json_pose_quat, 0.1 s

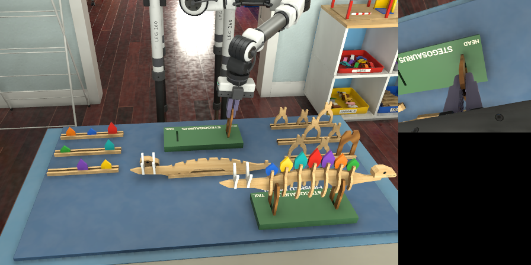R 618 89 117, 0 -9 -100, -1 100 -9, 6. Base. Camera 1569 -98 739, -81 7 -59, 8 100 1
{"arm": {"position": [0.618, 0.089, 0.117], "rotation": [0.001, 0.003, -0.999, 0.044], "gripper": 0.006}, "base": [0.000, 0.000, 0.000]}

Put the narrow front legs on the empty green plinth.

{"arm": {"position": [0.618, 0.088, 0.114], "rotation": [0.000, 0.003, -1.000, 0.028], "gripper": 0.000}}
